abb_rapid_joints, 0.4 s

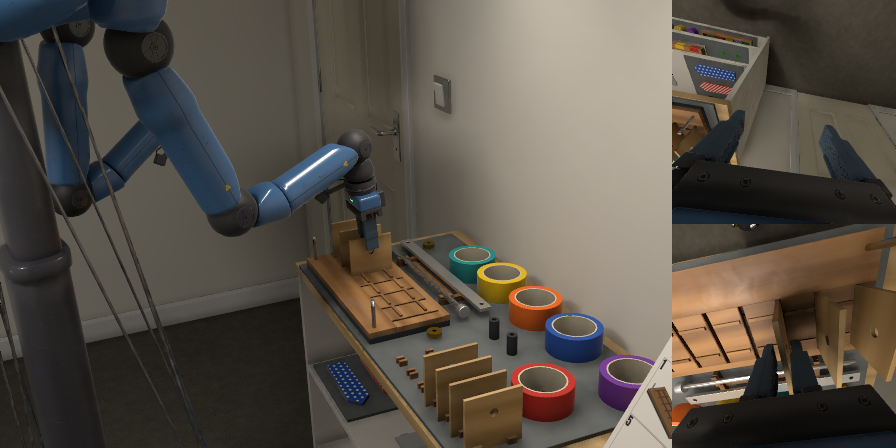R joints -7 16 90 -2 -101 20, 552 -163 110, 10 -2 -99, 22 97 0, 20. L joints 13 -16 137 9 -102 -23, 376 248 178, 33 -8 -94, 23 97 0, 94. Torso joints 803. Base. Camera -375 -1544 814, 48 79 -37, 84 -54 -7
T_ROB_R: MoveAbsJ [-7.2,16.4,89.7,-1.7,-100.6,19.8], vmax, fine, tool0;
T_ROB_R: g_MoveTo 20.2;
T_ROB_L: MoveAbsJ [12.8,-16.1,136.7,8.9,-102.3,-22.8], vmax, fine, tool0;
T_ROB_L: g_MoveTo 94.0;
Set_torso [802.8];
Set_base [0.0,0.0,0.0];

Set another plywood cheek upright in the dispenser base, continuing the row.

T_ROB_R: MoveAbsJ [-4.1,15.9,97.0,-1.4,-107.3,16.6], vmax, fine, tool0;
T_ROB_L: MoveAbsJ [12.7,-16.2,136.8,8.9,-102.3,-22.7], vmax, fine, tool0;
